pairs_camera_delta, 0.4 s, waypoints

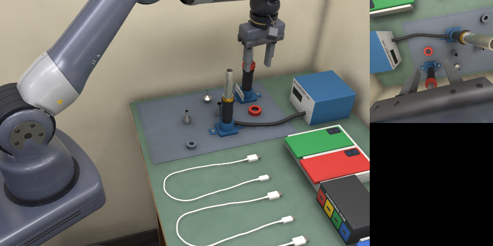R 197 -160 1069, 1 76 66, -92 26 -29, 54. Base. Camera 760, -2 -76 -66

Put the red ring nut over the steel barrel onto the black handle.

position x=+10 y=+92 z=+88 rotation rx=-0.5 ry=-20.8 rz=-18.8 | base forward=+0 left=+0 turn_left=+0.0
